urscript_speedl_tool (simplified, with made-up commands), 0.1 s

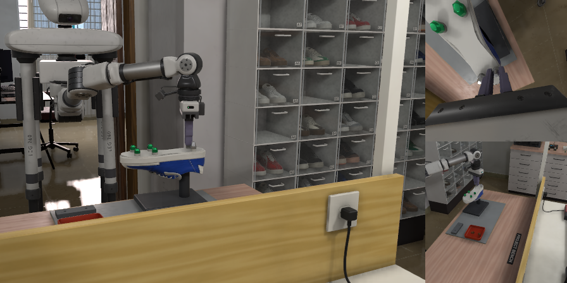R -67 289 1374, -1 100 0, -13 0 99, 14. Camera 479, 0 21 98, 100 -1 0

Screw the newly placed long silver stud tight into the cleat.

speedl(in_tool([0.000, 0.000, 0.000, 0.00, 0.00, 0.10]), a=5)
rq_move(196)
